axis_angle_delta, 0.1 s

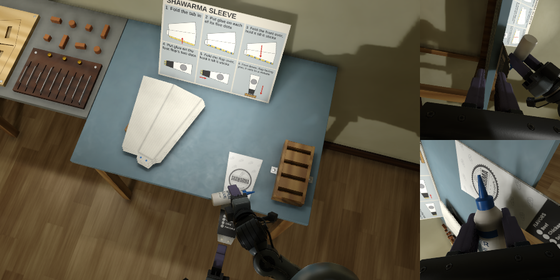R 494 15 835, 69 17 -70, -70 -8 -71, 39. L 336 55 752, 96 -28 0, 0 0 100, 20. Base. Camera 213 92 2091, 35 -1 -94, -3 -100 0

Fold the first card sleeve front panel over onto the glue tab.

right position: 0.7 -0.2 -1.4; rotation: -0.67 -0.32 0.67 4.5; gripper: 0.1
left position: 1.3 -0.7 0.2; rotation: -0.10 0.92 0.39 0.1
base: 0.0 0.0 0.0
